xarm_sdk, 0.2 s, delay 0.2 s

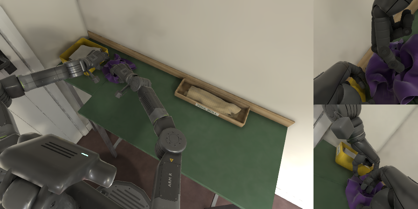R 604 311 27, 18 51 -84, 29 79 54, 30, tips 15 24 124, 23 69 125, 6 69 125, -10 40 66, -21 39 60. L 643 425 24, 45 18 -88, -89 16 -42, 30, tips 15 -24 124, 24 -69 125, 6 -69 125, -10 -41 65, -22 -39 59. Base. Camera 146 -154 775, 47 23 -85, 49 -87 4
right.set_servo_cartesian([603.9, 311.5, 27.2, 147.2, -0.1, 160.1])
right.set_gripper_position(264)
right.move_thumb(14.8, 24.3, 124.3)
right.move_index(23.4, 69.0, 125.0)
right.move_middle(5.9, 69.4, 125.0)
right.move_ring(-9.9, 40.0, 65.8)
right.move_little(-21.5, 39.2, 59.5)
left.set_servo_cartesian([643.3, 424.9, 24.2, -154.3, 13.6, -93.5])
left.set_gripper_position(265)
left.move_thumb(15.1, -24.4, 123.8)
left.move_index(23.7, -69.4, 125.4)
left.move_middle(6.1, -69.3, 125.2)
left.move_ring(-9.9, -40.6, 65.5)
left.move_little(-21.6, -39.0, 59.5)
base.move(0.0, 0.0, 0.0)

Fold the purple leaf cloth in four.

right.set_servo_cartesian([603.7, 311.6, 24.7, 147.3, 0.0, 160.1])
right.set_gripper_position(267)
right.move_thumb(14.7, 23.8, 124.3)
right.move_index(23.6, 69.6, 125.2)
right.move_middle(5.9, 69.6, 125.1)
right.move_ring(-9.9, 40.3, 65.8)
right.move_little(-21.3, 39.1, 60.0)
left.set_servo_cartesian([642.4, 424.6, 20.2, -154.5, 13.4, -93.5])
left.set_gripper_position(191)
left.move_thumb(16.1, -31.0, 122.8)
left.move_index(23.2, -64.8, 124.4)
left.move_middle(6.1, -65.2, 124.2)
left.move_ring(-9.9, -40.6, 63.0)
left.move_little(-20.6, -39.0, 57.5)
base.move(0.0, -0.2, 0.0)
